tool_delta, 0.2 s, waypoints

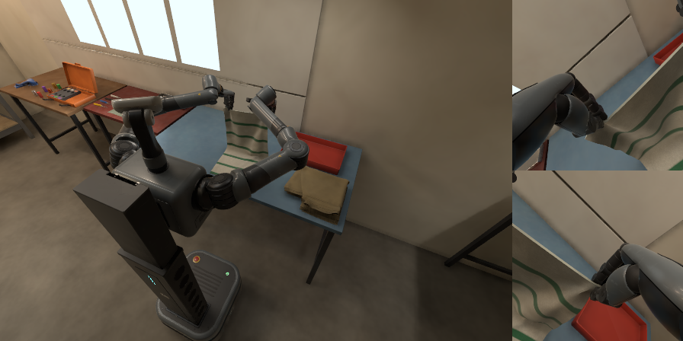R 67 658 1099, 3 99 12, 24 -12 96, 0, tips 13 37 124, 24 51 125, 6 51 126, -13 47 121. L -140 658 1181, 6 99 10, -50 12 -86, 0, tips 12 -39 123, 23 -45 123, 6 -51 127, -13 -48 121. Base. Camera 965, 1 70 71, 100 -1 0

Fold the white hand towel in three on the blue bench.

R496513515499499498500t507533485i498479490m500488493r500500500 L500491514501499497501t508471487i498514493m500513493r500500500 B500500500
